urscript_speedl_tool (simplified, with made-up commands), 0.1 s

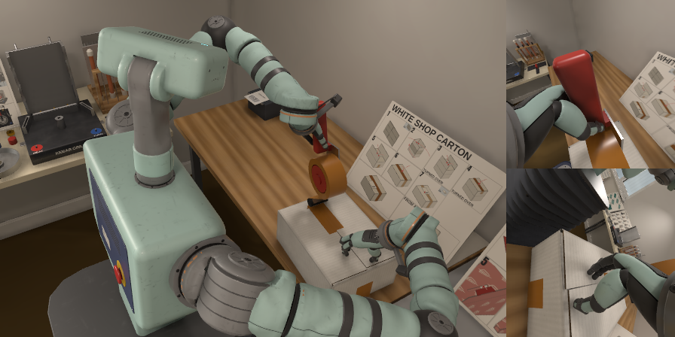R 256 870 724, 8 97 25, -91 -3 41, 48, tips 11 11 104, 18 71 105, 3 72 105. L 166 679 922, 58 81 4, 41 -25 -88, 16, tips 13 -23 104, 19 -50 105, 3 -52 105. Base. Camera 997, 0 64 77, 100 0 0

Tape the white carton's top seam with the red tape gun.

right: speedl(in_tool([0.000, 0.000, 0.000, 0.00, 0.00, 0.00]), a=5)
right: rq_move(88)
right: set_thumb([0.000, 0.000, 0.000])
right: set_index([0.000, 0.000, 0.000])
right: set_middle([0.000, 0.000, 0.000])
left: speedl(in_tool([0.009, -0.040, -0.018, 0.00, 0.00, 0.00]), a=5)
left: rq_move(254)
left: set_thumb([0.000, 0.000, 0.000])
left: set_index([0.000, 0.000, 0.000])
left: set_middle([0.000, 0.000, 0.000])
set_base([0.000, 0.000, 0.00])
